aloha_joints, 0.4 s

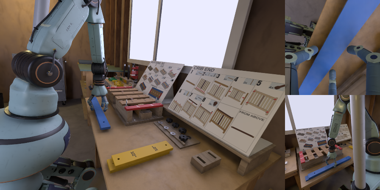R joints -38 17 141 -29 15 65, 209 189 8, 0 0 -100, 100 1 0, 74, tips 0 -45 147, 39 23 147, -39 23 147. Torso joints 158. Base. Camera 88 -610 340, 45 85 -28, 89 -45 8
[-0.665, 0.292, 2.467, -0.505, 0.260, 1.134, 0.52, 0.000, -0.045, 0.147, 0.039, 0.023, 0.147, -0.039, 0.023, 0.147, 0.158, 0.000, 0.000, 0.000]

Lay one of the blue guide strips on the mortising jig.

[-0.666, 0.291, 2.468, -0.510, 0.258, 1.140, 0.38, 0.000, -0.033, 0.147, 0.029, 0.017, 0.147, -0.029, 0.017, 0.147, 0.158, 0.000, 0.000, 0.000]
